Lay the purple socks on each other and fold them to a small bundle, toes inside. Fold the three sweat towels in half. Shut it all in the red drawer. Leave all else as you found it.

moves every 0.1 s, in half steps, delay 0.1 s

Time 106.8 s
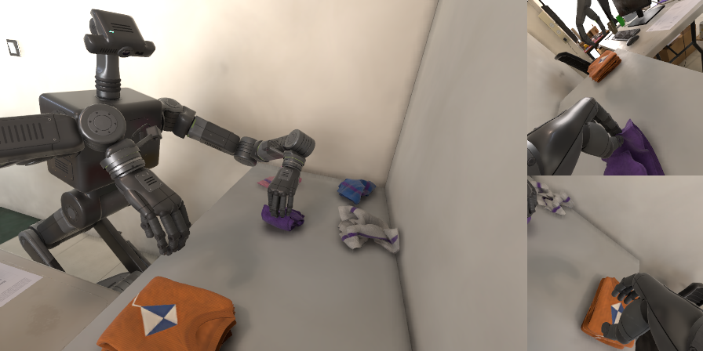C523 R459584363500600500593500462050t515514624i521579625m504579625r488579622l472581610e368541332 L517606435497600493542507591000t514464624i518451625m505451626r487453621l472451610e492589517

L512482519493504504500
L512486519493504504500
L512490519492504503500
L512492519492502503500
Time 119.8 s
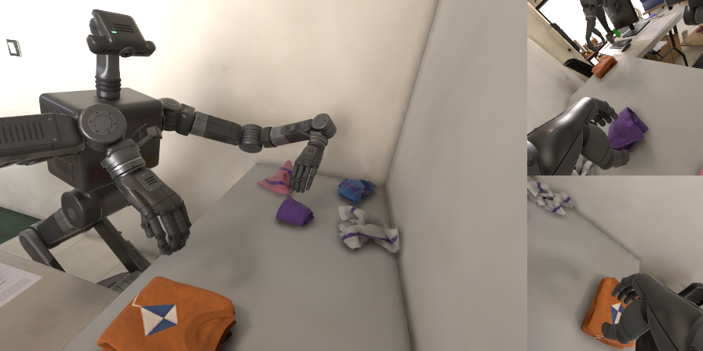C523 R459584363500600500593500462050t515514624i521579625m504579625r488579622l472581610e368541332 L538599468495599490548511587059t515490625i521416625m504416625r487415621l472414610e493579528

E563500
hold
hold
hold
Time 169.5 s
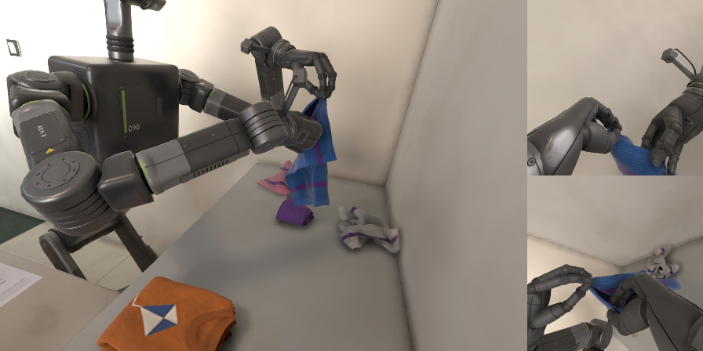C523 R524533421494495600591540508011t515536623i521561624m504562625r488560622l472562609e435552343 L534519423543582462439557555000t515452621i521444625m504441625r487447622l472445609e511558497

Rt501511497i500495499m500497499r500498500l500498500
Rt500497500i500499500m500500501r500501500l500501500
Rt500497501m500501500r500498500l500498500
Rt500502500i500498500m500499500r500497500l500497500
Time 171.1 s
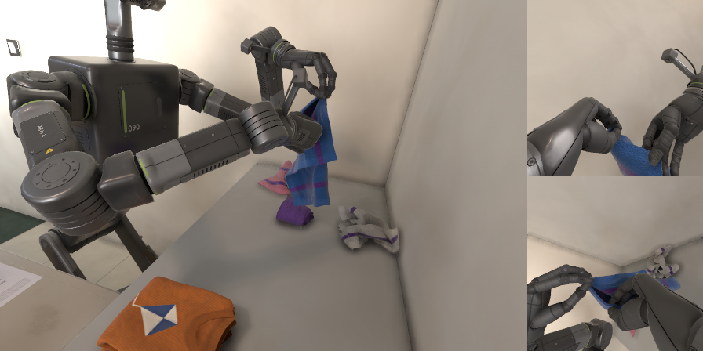C523 R524533421494495600591540508000t516543622i520557625m504557624r488553622l472555609e435552343 L534519423543582462439557555000t515452621i521444625m504441625r487447622l472445609e511558497

hold
hold
hold
hold
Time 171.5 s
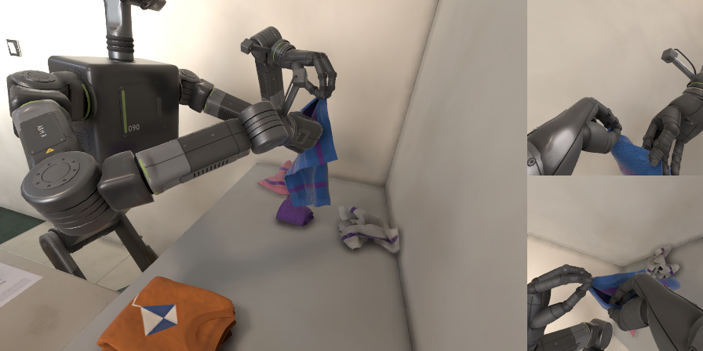C523 R524533421494495600591540508000t516543622i520557625m504557624r488553622l473554609e435552343 L534519423543582462439557555000t515452621i521444625m504441625r487447622l472445609e511558497

hold
hold
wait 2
Lt502490496i500509497
Lt502492496i500508497m500504498
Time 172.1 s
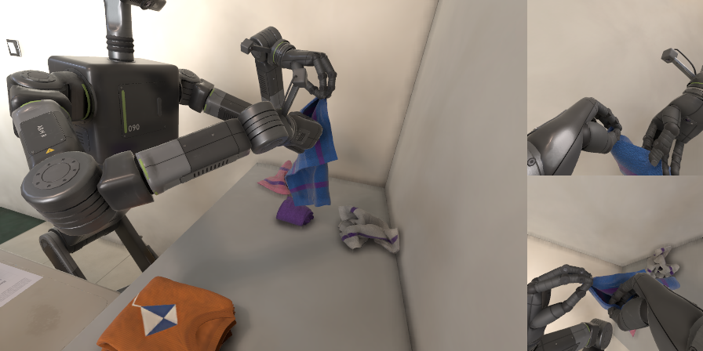C523 R524533421494495600591540508000t516543622i520557625m504557624r488553622l473554609e435552343 L534519423543582462439557555000t515452621i521444625m504441625r487447622l472445609e511558497

Lt502493497i500507497r500499500l500499500
Lt501501500i499503499m500502499r500497500l500497500
Lt500513503i499496500m500498500r500492500l499493500
Lt500516504i500494501m500497501r500492500l500493500
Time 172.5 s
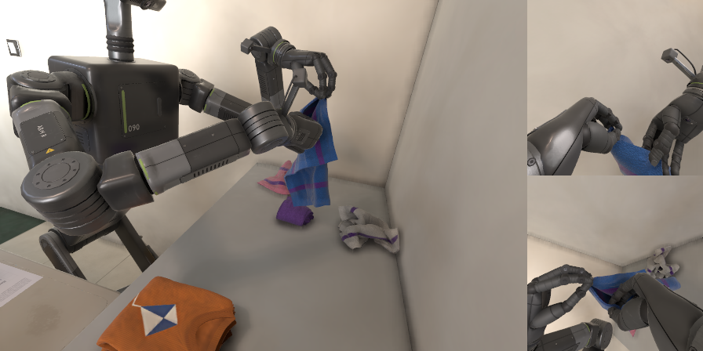C523 R524533421494495600591540508000t516543622i520557625m504557624r488553622l473554609e435552343 L534519423543582462439557555000t515453621i521444625m504441625r487445622l472443609e511558497

Lt500516503m500496501l500494500
Lt500508501l501496500
Lt500502500i500499500m500499500
hold
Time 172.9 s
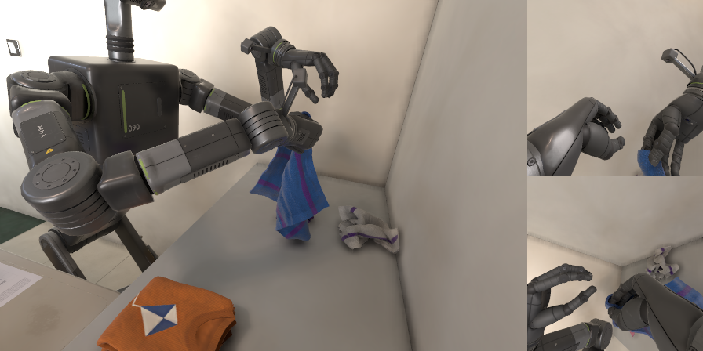C523 R524533421494495600591540508000t516543622i520557625m504557624r488553622l473554609e435552343 L534519423543582462439557555016t515469624i521438626m504438626r487438622l472436609e511558497

Lt500502500i500497500m500497500r500496500l500497500
hold
Lr500497500
hold
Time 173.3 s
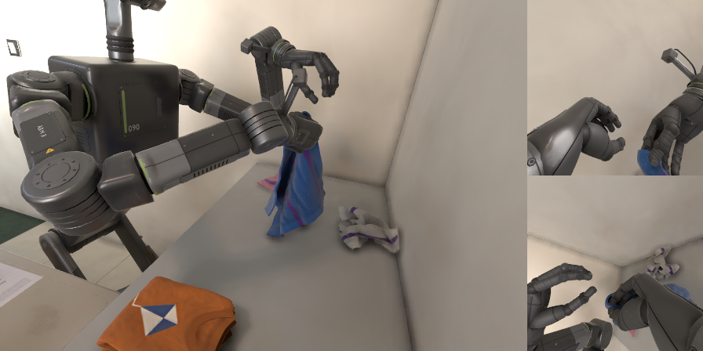C523 R524533421494495600591540508000t516543622i520557625m504557624r488553622l473554609e435552343 L534519423543582462439557555020t515470624i521436626m504435626r487435622l473433609e511558497

Lt500503500i500497500m500497500r500497500l500497500
Lt500503500
Lr500498500
hold
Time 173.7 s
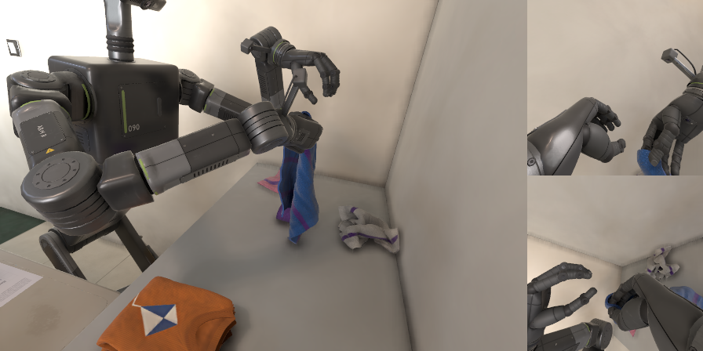C523 R524533421494495600591540508000t516543622i520557625m504557624r488553622l473554609e435552343 L534519423543582462439557555025t515473624i521433626m504432626r487432622l473430609e511558497

Lt500502500i500498500m500498500r500498500l500498500
Lt500502500
hold
hold
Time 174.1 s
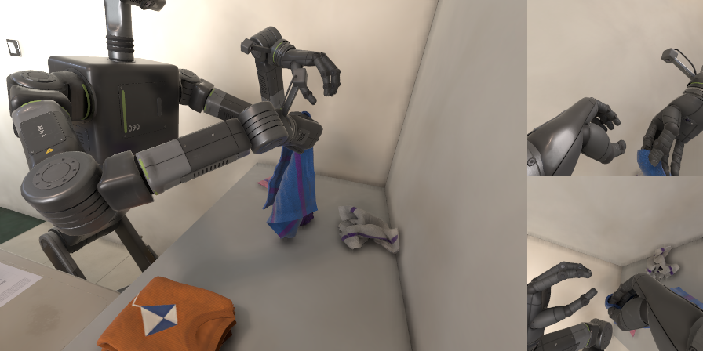C523 R524533421494495600591540508000t516543622i520557625m504557624r488553622l473554609e435552343 L534519423543582462439557555029t515475624i521431626m504431626r487430622l473429609e511558497

hold
hold
hold
hold
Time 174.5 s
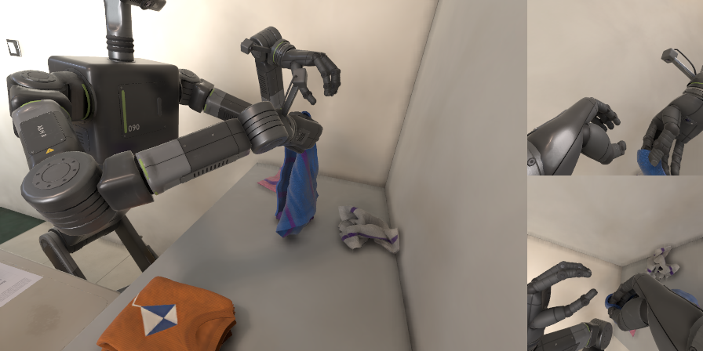C523 R524533421494495600591540508000t516543622i520557625m504557624r488553622l473554609e435552343 L534519423543582462439557555029t515475624i521431626m503430626r487430622l473428609e511558497

L496498499
hold
hold
hold
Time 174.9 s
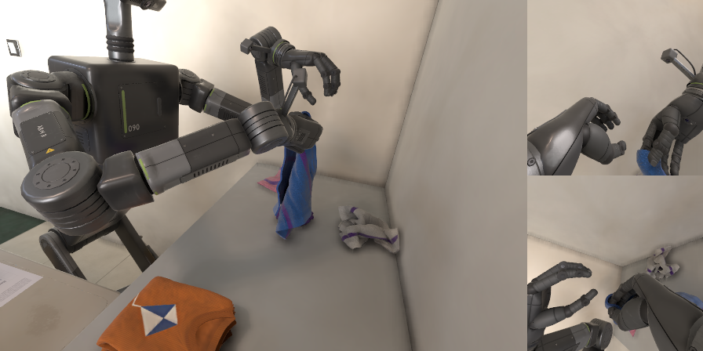C523 R524533421494495600591540508000t516543622i520557625m504557624r488553622l473554609e435552343 L534519423543582462439557555029t515475624i521431626m503430626r487430622l473428609e511558497

hold
hold
hold
R496498499 L501492506t500501500i500499500l500499500
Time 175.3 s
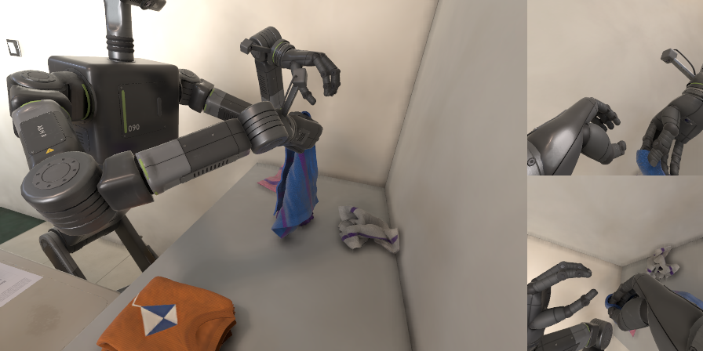C523 R524533421494495600591540508000t516543622i520557625m504557624r488553622l473554609e435552343 L534519423543582462439557555029t515475624i521431626m503430626r487430622l473428609e511558497

R495498497 L502490510t500503500i500498500m501498500r500498500l500498500
L504486513
R495496497 L504486513i500498500l500498500
R495496497 L505486515t500502500i500498500m500498500r500498500l500498500
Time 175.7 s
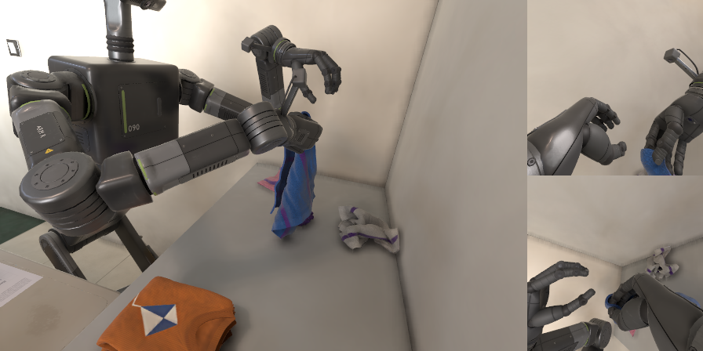C523 R524533421494495600591540508000t516543622i520557625m504557624r488553622l473554609e434552342 L535517425543582462439557555033t515477624i521429626m504429626r487428622l473427609e511557498

R495496495 L505490515t500502500i500498500r500498500l500498500
R497496494 L505490515t500503500i499497500m500497500r500497500l500497500
R497496494 L507488517
R497496494 L507488517t500503500i500497500m500497500r500497500l500497500
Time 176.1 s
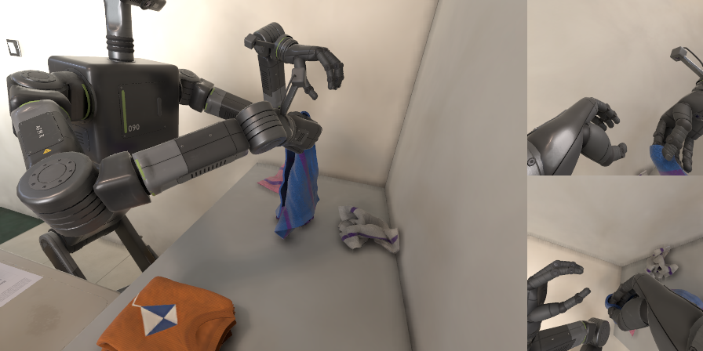C523 R523533419494495600591540508000t516543622i520557625m504557624r488553622l473554609e434552342 L536515428543582462439557555038t515480624i521426626m504426626r487426622l473424609e512556500

R495496493 L507490519
R495494493 L507492519t500503500i500497500m500497500r500497500l500497500
R495494493 L508494521
R495494493498500498500 L508496521t500504500i500497500m500497500r500497500l500497500
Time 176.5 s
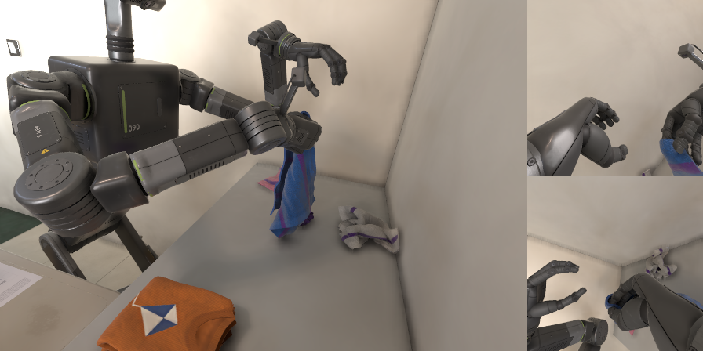C523 R523532418494495600591540508000t516543622i520557625m504557624r488553622l473554609e433552341 L538514432543582462439557555044t515483624i521423626m504423626r487423622l473421609e512555503

R495494493493502497500 L508496523498500502500
R494490491488504492500 L510498525495502509500l500498500
R494488489482504487500 L511502527492506513500
R496484487477504486500 L511506531490506516500
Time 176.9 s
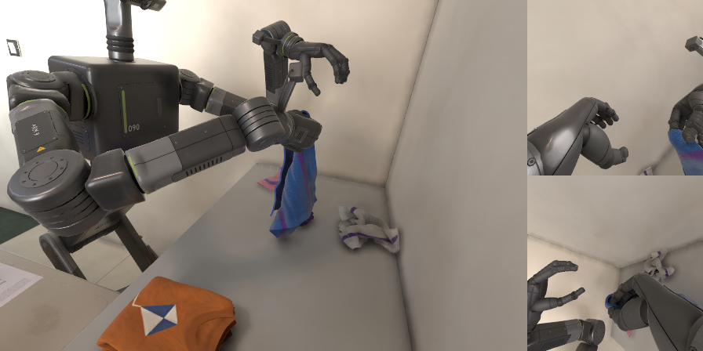C523 R522531416495500600593537504000t516543622i520557625m504557624r488553622l473554609e432549340 L540514436539583460437556554050t514486624i521421626m504421626r487420622l473418609e511557506

R496482487475506484500 L512510535491506518500
R496482487475506484500 L510516537489506518500
R493480485475506484500 L510518537489506518500
R493476485475506484500 L510522537489506518500
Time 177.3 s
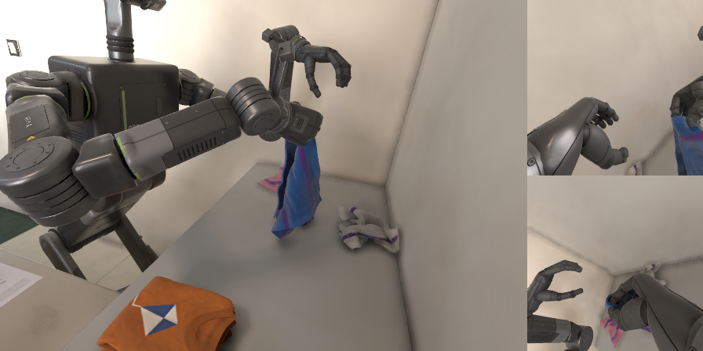C523 R522529413500517598596527495000t516543622i520557625m504557624r488553622l473554609e430543337 L543517443527583452433552553050t514486624i521421626m504421626r487420622l473418609e509561511

R495476485473506482500 L511526539489506520500e485530517
R495478483473506482500 L511530539489508520500
R495476483473506482500 L510530537489508518500
R495474483473506482500 L508532535491506518500
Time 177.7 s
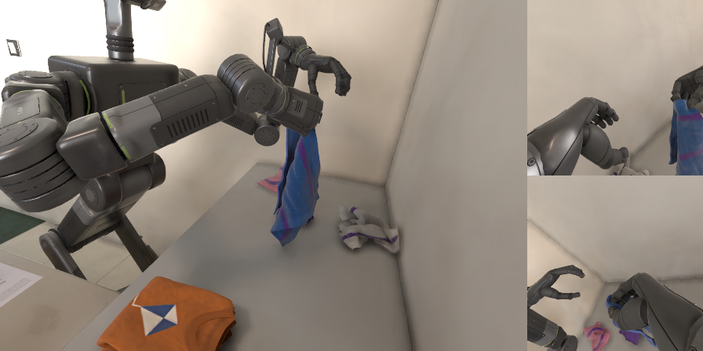C523 R522526410507535593598513487000t516543622i520557625m504556624r488553622l473554609e428536335 L545522450513582445429547553050t514486624i521421626m504421626r487420622l473418609e506568514

R495474485473506482500 L508532533489506520500
R493476485473506482500 L507534531489508520500
R494478487475506484500 L504532526489508518500
R494486491484504490500 L503520516494504511500
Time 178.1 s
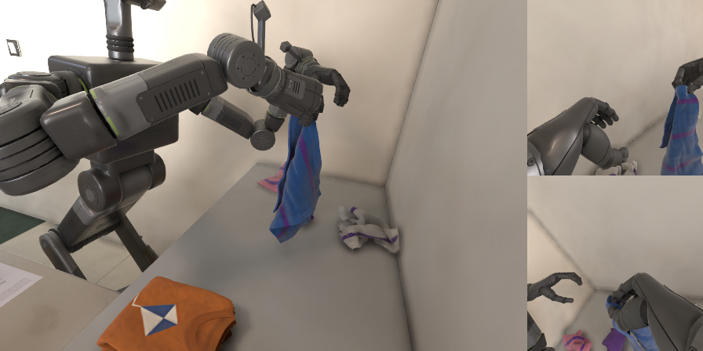C523 R522522406516550585598499482000t516543622i520557625m504556624r488553622l473554609e426530334 L546529456500579438426541553050t514486624i521421626m504421626r487420622l473418609e502573518

hold
R498498498
hold
hold
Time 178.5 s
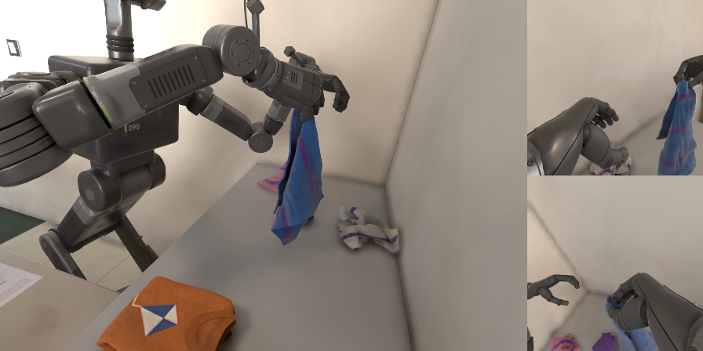C523 R522521406518554582598495481000t516543622i520557625m504556624r488553622l473554609e426529334 L547531458496577437425540553050t514486624i521421626m504421626r487420622l473418609e502574518

R498496500500500498500
hold
hold
R496498499
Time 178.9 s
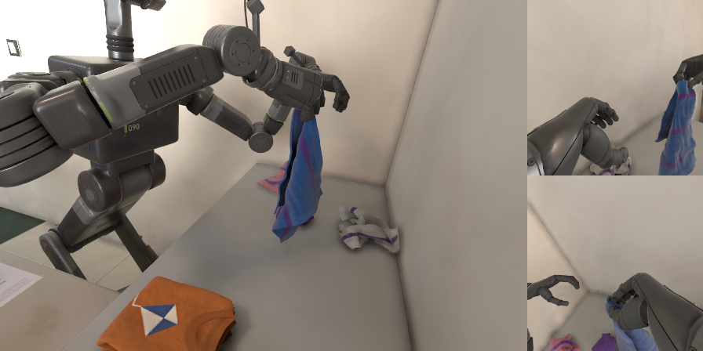C523 R522521406519554582598494481000t516543622i520557625m504556624r488553622l473554609e426529334 L547531458496577437425540553050t514486624i521421626m504421626r487420622l473418609e502574518

L496500501500500502500
R495492495491502493500 L499510506495502509500
R495486493480504487500 L502522510490506516500
R494482491473508484500 L502528510489506518500
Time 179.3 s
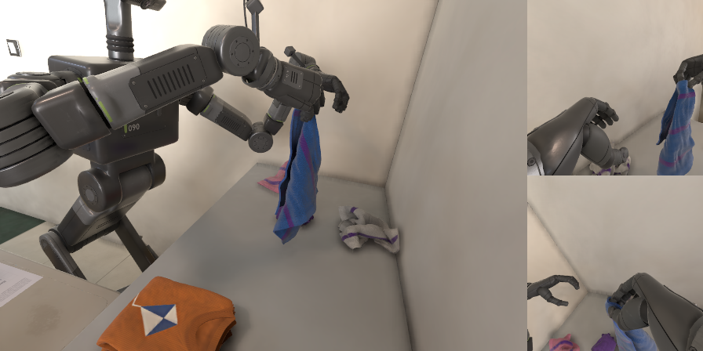C523 R522520405521557580598491481000t516543622i520557625m504556624r488553622l473554609e425527333 L547533458493576435424538553050t514486624i521421626m504421626r487420622l473418609e501576518

R495484493473510486500 L501528506489504518500
R495486493476512490500 L501528504489502518500
R495486493477514494500 L500526500491500520500
R495486493479514495500i500488496 L500524500491500520500
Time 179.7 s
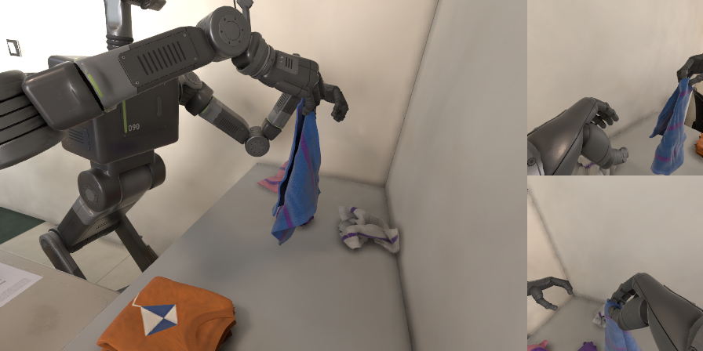C523 R522518403531567567595480476000t516543622i520557625m504556624r488553622l473554609e424521333 L547539459482569430421532552050t514486624i521421626m504421626r487420622l473418609e498580518

R495488495479514495500 L498524500491500518500
R495490497479514495500 L498524500491498518500
R495490497479514495500 L498524500491498518500
R495490497479514497500r500499500e502466510 L498524500491498518500e486520488
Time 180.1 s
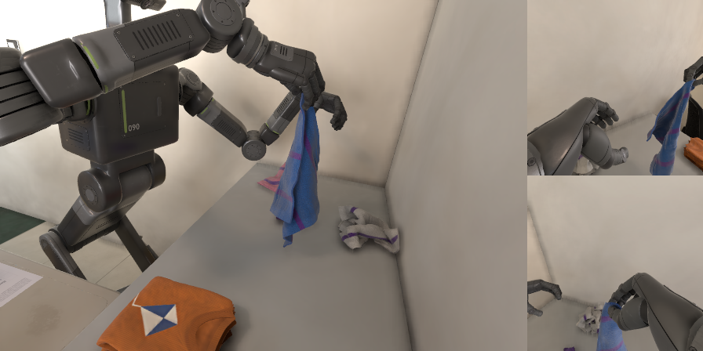C523 R522517401539575553592473471000t516543622i521557625m504556624r488553622l473554609e424516334 L547544459474561426417524550050t514486624i521421626m504421626r487420622l473418609e495584517

R495490497481514497500 L498522500490498516500
R495490497481514495500 L498522498492500515500
R495492497481514495500 L498520498492500515500
R496492499481512497500 L498520498492500515500
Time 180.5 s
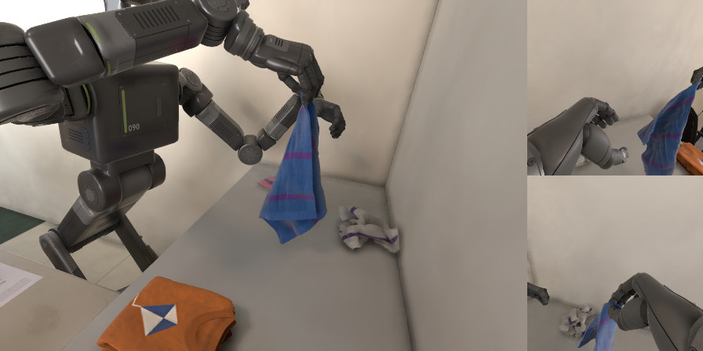C523 R522515400546580538588466466000t516543622i521557625m504556624r488552622l473554609e425510336 L547548459467553422414518548050t514486624i521421626m504421626r487420622l473418609e492588515

R496492499483512497500 L498520498492498515500
R496494499483512497500 L497520496492498513500
R496494499483510497500 L497518496494498513500
R496494499485510496500 L497516496494500513500
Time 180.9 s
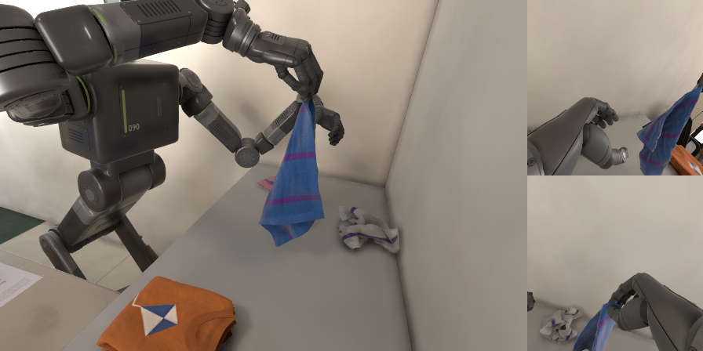C523 R521514399550583524584460463000t516543622i521557625m504556624r488552622l473554609e426506339 L547552459463545419412511546050t514486624i521421626m504421626r487420622l473418609e489591514

R496494499485510496500 L496516499494500513500
R496496501488510498500 L495516497494500511500
R496496501488510498500 L495514497493500509500
R496496499488508498500 L497512496493498509500
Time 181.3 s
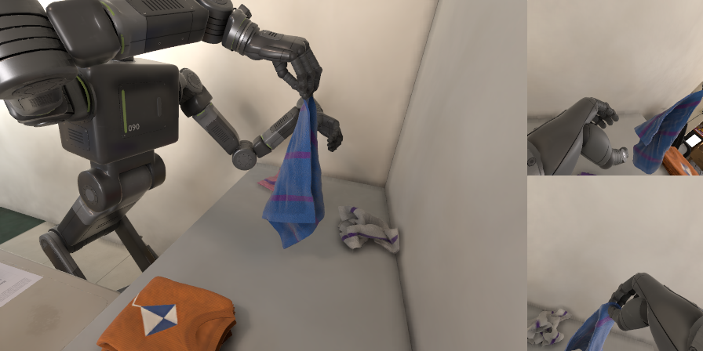C523 R521514399553584513581455462000t516544622i521557625m504556624r488552622l473554609e428503341 L546556458460538417411505546050t514486624i521421626m504421626r487420622l473418609e487593513

R496496499487508496500 L497512496496498511500
R496496501489508498500 L495510497495500509500
R498496500491506497500 L495510497495500507500
R498496500494504499500 L495506497497500505500
